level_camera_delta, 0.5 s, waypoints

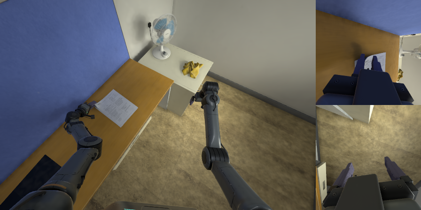R 294 736 344, 0 100 0, 100 0 -7, 94. L -528 824 382, 16 61 77, 56 -70 44, 24. Base. Camera 867, 0 91 41, 100 0 0

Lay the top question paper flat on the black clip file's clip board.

R501500500 L516499499518502483500 B500500499
